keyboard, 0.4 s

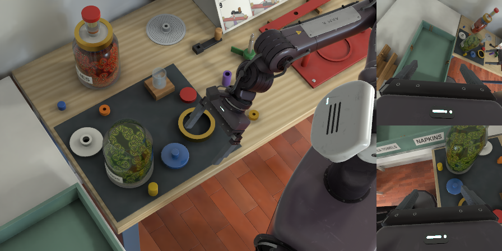R 86 1302 728, -51 78 -38, -52 7 85, 110. L -103 1079 237, -36 73 58, 65 -25 72, 110. Base. Camera 1433, 3 86 51, 100 -4 0

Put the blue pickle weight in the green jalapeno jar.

R> d4 f10 w32 i3 e8 l1
